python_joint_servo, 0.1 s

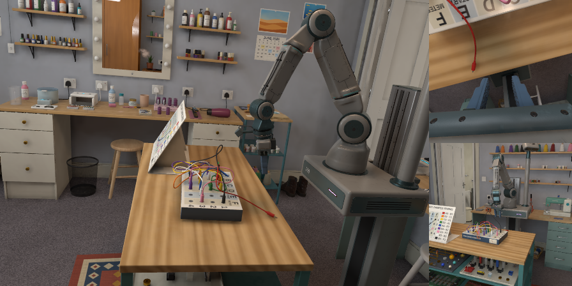R joints 33 25 29 135 -19 35 26, 356 -33 952, -18 3 -98, -23 -97 1, 38. Torso joints 588. Base. Camera 774 1093 1393, -18 -94 -29, -98 16 9
arm.servo_j([0.570, 0.436, 0.512, 2.362, -0.337, 0.612, 0.451])
arm.gripper.move(0.038)
torso.move(0.588)
base.move(0.000, 0.000, 0.000)

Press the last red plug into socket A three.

arm.servo_j([0.501, 0.602, 0.510, 2.251, -0.222, 0.739, 0.548])
